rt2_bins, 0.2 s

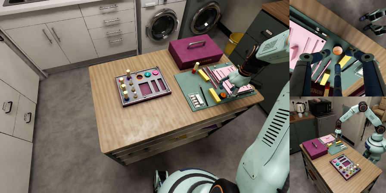R 507 -183 78, 0 0 -100, -44 90 0, 45, tips 0 -30 146, 26 15 147, -27 15 147. Base. Head 7 59. Camera 37 218 701, 52 6 -85, 12 -99 0

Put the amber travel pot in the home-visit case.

0 128 129 118 128 128 128 175 128 128 128 128 128 128 128 128 128 128 128 128 128 128
